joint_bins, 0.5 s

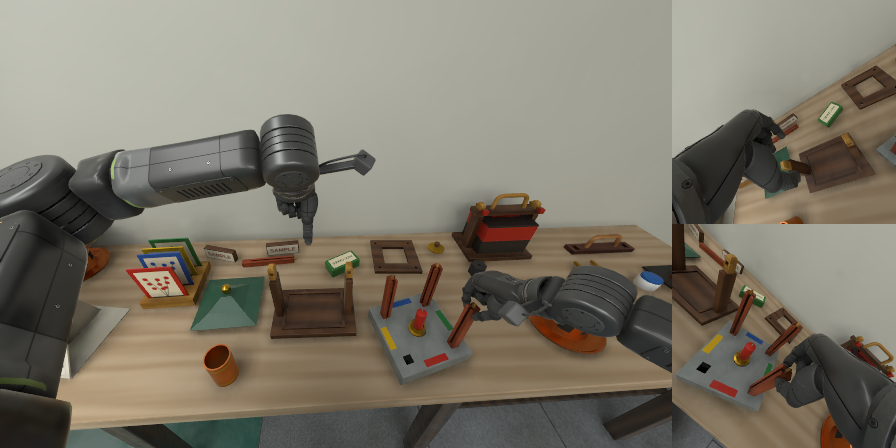R joints 67 65 -75 119 60 -52 34, 449 -204 183, 4 8 -100, 89 45 7, 2, tips 15 37 122, 15 64 125, 6 45 63, -10 43 56, -22 42 51. L joints 101 40 -84 113 66 -101 89, 467 157 341, -1 0 -100, -94 -35 1, 38, tips 15 -11 124, 15 -83 126, 6 -43 74, -10 -40 66, -22 -39 60. Torso joints 353. Base. Camera 78 18 659, 78 16 -60, 20 -98 0

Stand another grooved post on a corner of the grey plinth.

124 128 127 128 123 132 129 0 128 128 128 128 128 128 128 128 128 128 128 128 128 128 128 128 128 128 128 128 128 128 100 128 128 128 128 128 128 128 128 128 128 128 128 128 128 128 128 128 128 128
